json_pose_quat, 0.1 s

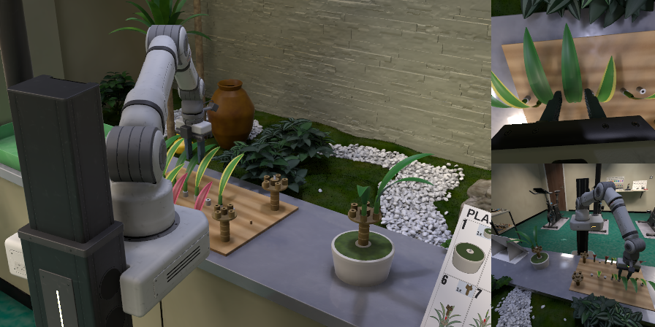R 690 264 126, 0 0 -100, -19 -98 0, 39. Base. Camera -988 -831 999, 80 44 -41, 47 -88 -2
{"arm": {"position": [0.690, 0.264, 0.126], "rotation": [0.002, 0.996, -0.094, -0.002], "gripper": 0.039}, "base": [0.000, 0.000, 0.000]}

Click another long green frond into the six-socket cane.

{"arm": {"position": [0.691, 0.265, 0.115], "rotation": [0.001, 0.996, -0.094, 0.000]}}
